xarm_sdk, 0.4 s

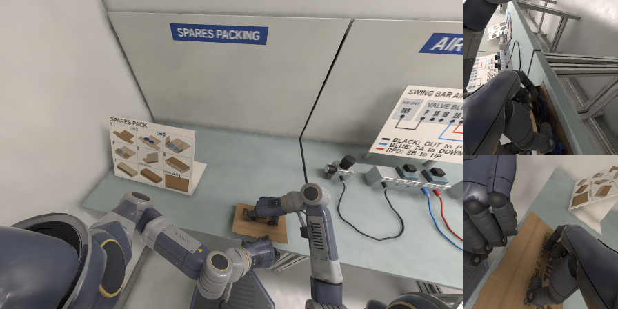R 328 -64 41, -12 10 -99, 3 99 10, 29, tips 16 16 107, 16 78 107, 6 44 74, -10 41 66, -21 39 60. L 251 -62 42, 63 -2 -78, 3 100 -1, 32, tips 16 -15 108, 16 -79 108, 6 -44 75, -10 -40 66, -22 -39 60. Base. Camera 110 13 657, 66 11 -74, 16 -99 0
right.set_servo_cartesian([328.1, -63.8, 41.5, 174.1, -7.2, 179.1])
right.set_gripper_position(259)
right.move_thumb(15.7, 16.4, 106.7)
right.move_index(16.0, 77.6, 107.3)
right.move_middle(6.2, 43.7, 74.2)
right.move_ring(-10.0, 40.5, 66.1)
right.move_little(-21.5, 39.3, 60.0)
left.set_servo_cartesian([250.8, -62.2, 41.7, -179.4, 38.9, 178.7])
left.set_gripper_position(281)
left.move_thumb(16.0, -14.6, 107.7)
left.move_index(15.8, -78.8, 108.1)
left.move_middle(6.1, -43.8, 74.6)
left.move_ring(-9.7, -40.0, 66.3)
left.move_little(-21.6, -39.1, 59.8)
base.move(0.0, 0.0, 0.0)

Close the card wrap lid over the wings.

right.set_servo_cartesian([326.6, -63.5, 26.3, 174.3, -5.2, 179.1])
right.set_gripper_position(262)
right.move_thumb(16.4, 16.3, 106.8)
right.move_index(15.8, 77.6, 107.3)
right.move_middle(6.3, 43.7, 74.3)
right.move_ring(-10.0, 40.6, 65.4)
right.move_little(-21.3, 39.4, 60.0)
left.set_servo_cartesian([251.9, -60.2, 40.8, -179.1, 32.9, 178.9])
left.set_gripper_position(283)
left.move_thumb(15.9, -14.5, 107.7)
left.move_index(15.8, -78.6, 108.1)
left.move_middle(6.1, -43.8, 74.7)
left.move_little(-20.6, -39.1, 59.3)
base.move(-0.1, 0.0, 0.0)
